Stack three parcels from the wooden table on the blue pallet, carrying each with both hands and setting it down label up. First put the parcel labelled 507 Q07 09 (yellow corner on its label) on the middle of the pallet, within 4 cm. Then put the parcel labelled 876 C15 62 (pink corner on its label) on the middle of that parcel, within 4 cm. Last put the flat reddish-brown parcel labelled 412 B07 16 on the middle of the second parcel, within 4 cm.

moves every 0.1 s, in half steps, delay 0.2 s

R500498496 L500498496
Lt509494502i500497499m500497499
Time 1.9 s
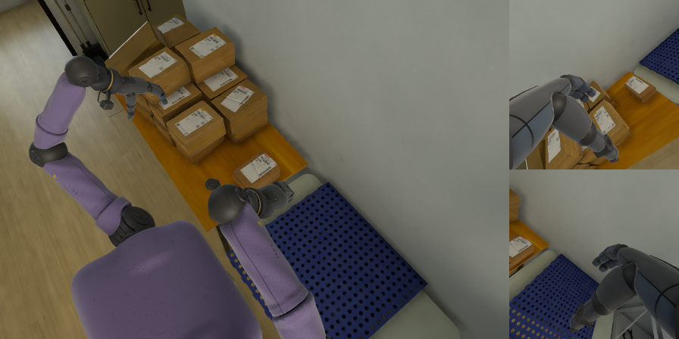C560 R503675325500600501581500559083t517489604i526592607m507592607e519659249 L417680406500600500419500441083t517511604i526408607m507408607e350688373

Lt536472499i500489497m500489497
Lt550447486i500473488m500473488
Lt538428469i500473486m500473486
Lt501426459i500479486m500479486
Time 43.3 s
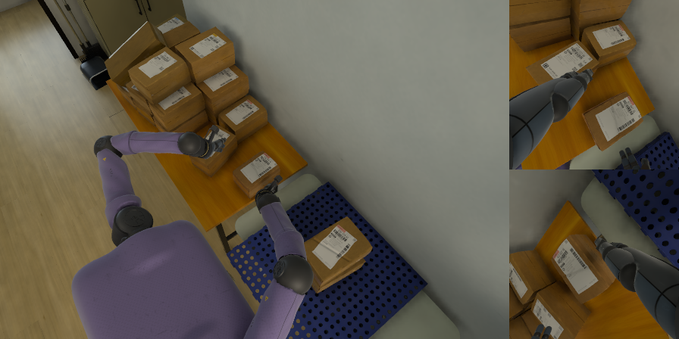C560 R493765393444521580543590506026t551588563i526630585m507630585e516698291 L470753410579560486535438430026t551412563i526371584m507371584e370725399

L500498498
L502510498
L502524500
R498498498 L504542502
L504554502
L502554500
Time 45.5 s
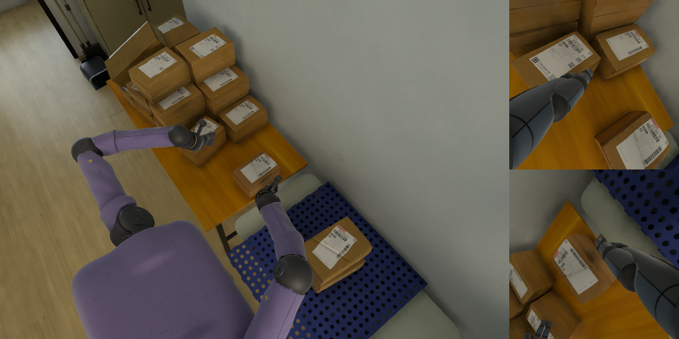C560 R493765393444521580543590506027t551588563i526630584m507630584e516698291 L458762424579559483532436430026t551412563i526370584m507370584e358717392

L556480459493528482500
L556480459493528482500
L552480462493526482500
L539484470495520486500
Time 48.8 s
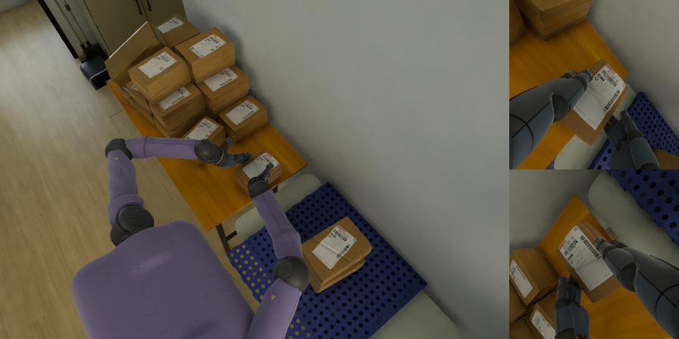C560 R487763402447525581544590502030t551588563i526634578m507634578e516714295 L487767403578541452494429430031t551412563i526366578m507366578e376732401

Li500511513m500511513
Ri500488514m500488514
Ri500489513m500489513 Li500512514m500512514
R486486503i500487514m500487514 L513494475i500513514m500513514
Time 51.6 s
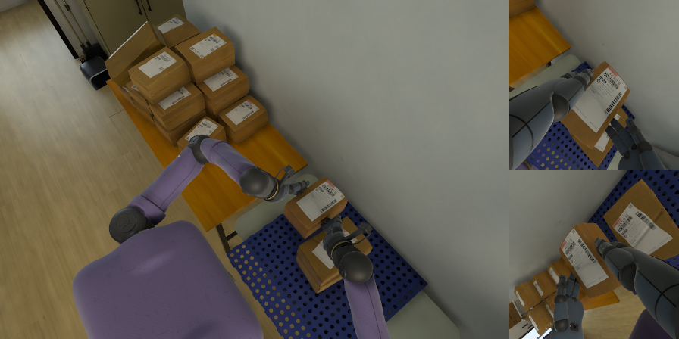C560 R538712335441503581531593519025t551588563i526629586m507629586e558715224 L534717342576543451493430429026t551412563i526370584m507370584e452716392

R528508447i500488511m500488511 L556516409
R518514461m500489511 L547522424e540514456
R507518476 L533526438
R496518492i500488511 L522524453
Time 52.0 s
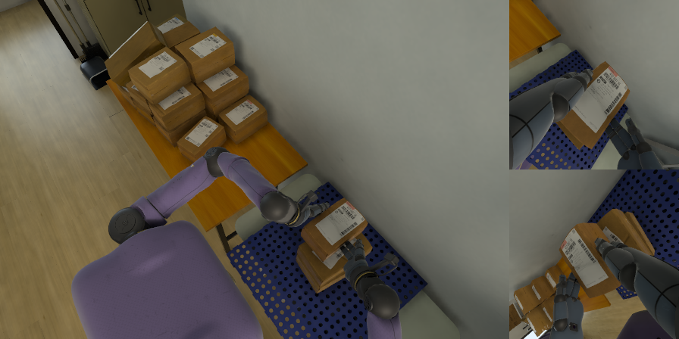C560 R550714318442503582532593519025t551588563i526629585m507629586e556719209 L546720326576543451493430429026t551412563i526370584m507370584e465715379

R486512503i500489511 L512520465
R480508511 L507514472
R479502515 L505508476492510494500
R479498515
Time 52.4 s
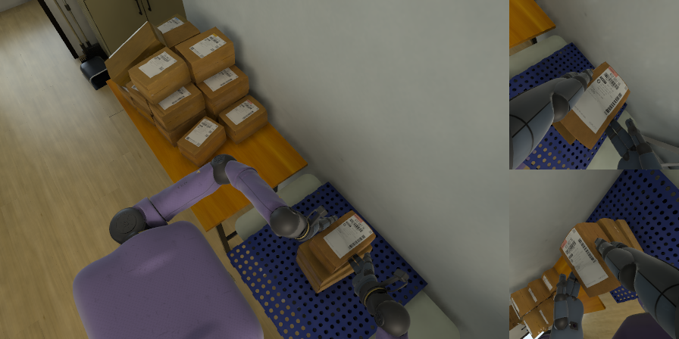C560 R554720312442503582532593520026t551588563i526629585m507629585e555723203 L551725320576543451493430429026t551412563i526370585m507370585e469716374

R479498515m500489511 L505500476
hold
Ri500490510m500490510 Li500514514
hold
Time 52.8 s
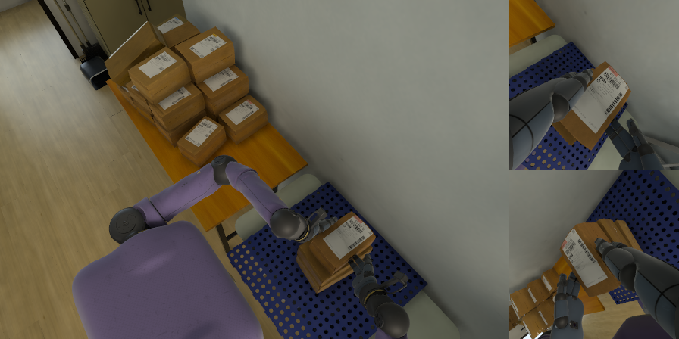C560 R555721312442503582533592520025t551588563i526629586m507629586e555724202 L551727320576543451493431428026t551412563i526370585m507370585e469717374

R479496515 L501498480
R481496513 L499498482
R486496505i500491509m500491509 L496498490
R494494494 L490498498
R501490482 L480494511
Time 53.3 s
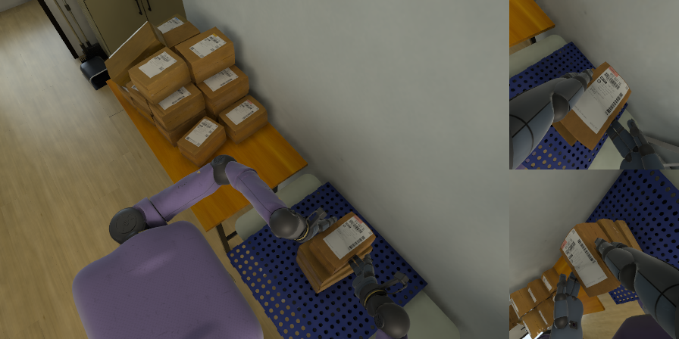C560 R555721312442502581532592520025t551588563i526628586m507628586e554724202 L550727320575543450492430429025t551412563i526371586m507371586e469717375

R507484468 L467488520i500511510m500512510
R508474452i500496503m500497503 L453476528i500507506m500507506
R509468440i500502498m500504496e482490459 L443468533i500496496m500496496e460494542
R507464438502498502500i500507494m500507493 L441464531i500489490m500489490
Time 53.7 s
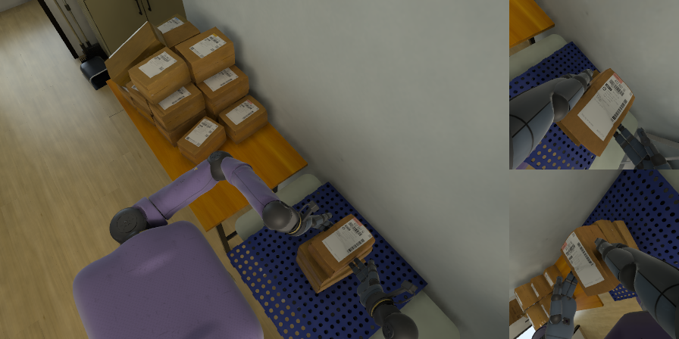C560 R557719306440498580530592524017t551588563i526621594m507621594e553725198 L545725323575540447489429431012t551412564i526384598m507384598e465719379

R503464444i500508492m500508492 L445464525i500489490m500489490
R500472460 L457474516i500492492m500492492
R499480474 L472482509i500495494m500495494
R497488486i500501498m500501498 L484488507
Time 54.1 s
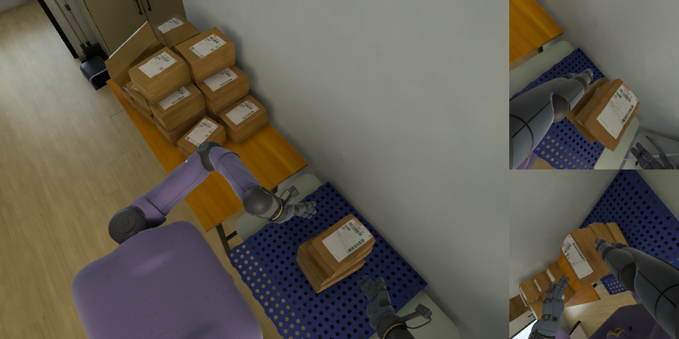C560 R559712293439497579528593525024t552588563i526628587m507628587e549722189 L534718329575539446488428432023t551412564i526374589m507374589e457717387

Ri500501498m500501498 Li500498497m500498497
Ri500500499m500500499
hold
hold
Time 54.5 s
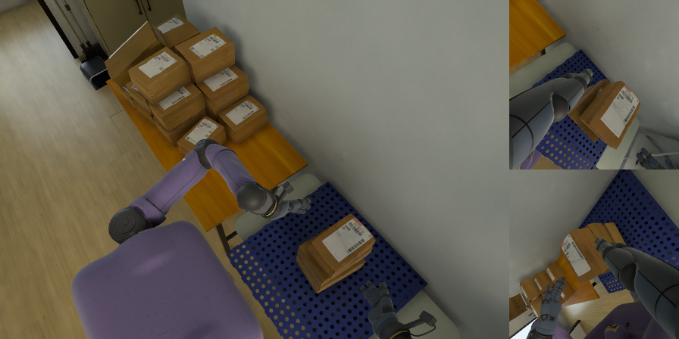C560 R559710290439497579528592526026t551588563i526630585m507630585e548722187 L531717330574539446488428432026t551412563i526370585m507370585e455716389

hold
hold
R496498504 L496498502
hold
Ri500500501m500500501 L496498502
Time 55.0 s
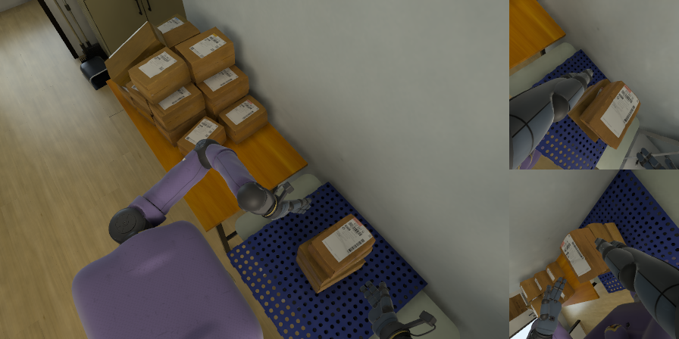C560 R559710290439497579528592526026t551588563i526630584m507630584e548722187 L531717330574539446488428432027t551412563i526370584m507370584e455716389

hold
L496498500
hold
Ri500500499m500500499
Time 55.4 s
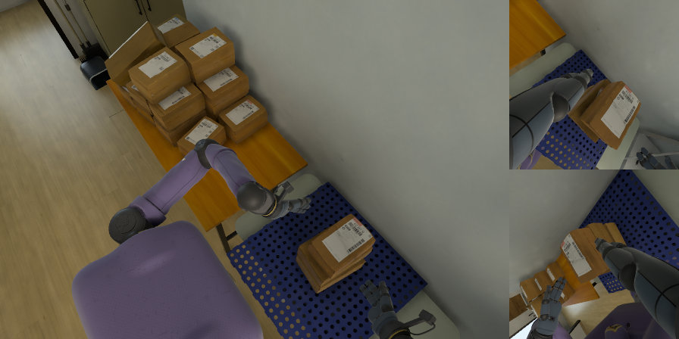C560 R559710291439497579528592526026t551588563i526630585m507630585e548722187 L531717331574539446488428432027t551412563i526369584m507369584e455716389

Ri500501499m500501499
Ri500500499m500500499
hold
hold
hold
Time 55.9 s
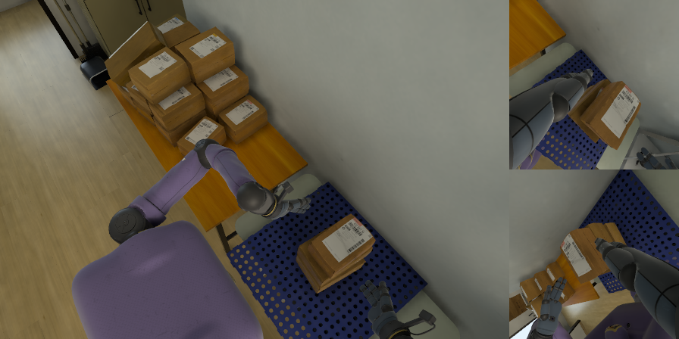C560 R559710291439497579528592526026t551588563i526630584m507630584e548722187 L531717331574539446488428432027t551412563i526369584m507369584e455716389

hold
Ri500500501m500500501
hold
hold
hold
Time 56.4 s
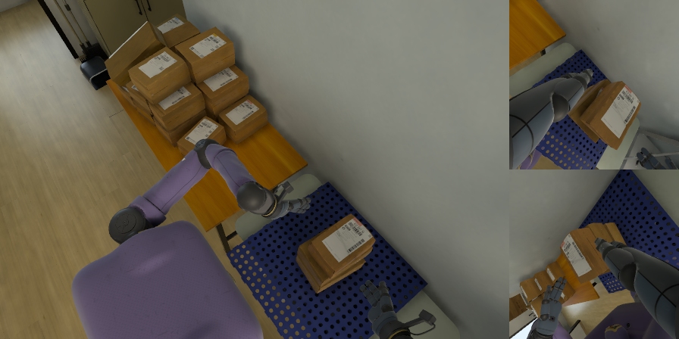C560 R559710291439497579528592526026t551588563i526630584m507630584e548722187 L531717331574539446488428432027t551412563i526369584m507369584e455716389

hold
hold
hold
hold
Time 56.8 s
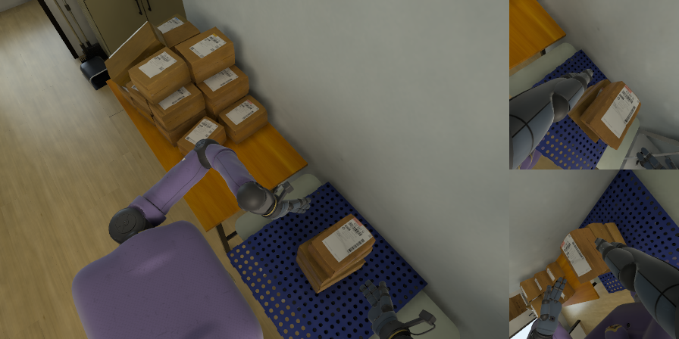C560 R559710291439497579528592526026t551588563i526630585m507630585e548722187 L531717331574539446488428432027t551412563i526369584m507369584e455716389

done
